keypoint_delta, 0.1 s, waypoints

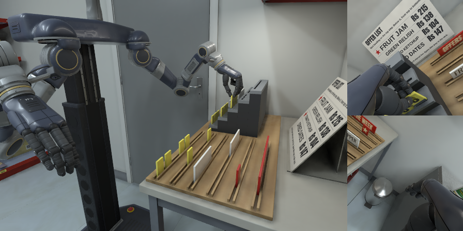R -258 203 383, 0 100 0, 88 0 -47, 96, tips 15 -12 123, 21 106 124, 4 106 125, -13 107 122, -28 104 102. L 265 182 908, 9 100 1, -88 8 46, 2, tips 15 -38 124, 24 -54 126, 6 -55 125, -10 -42 56, -22 -42 51. Base. Camera 378, -1 29 96, 100 3 0

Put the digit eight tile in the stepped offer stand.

R500500500500500500500500500 L500509500504499497496500501t502489496i499506498m500504498r500500500l500500500 B500500500
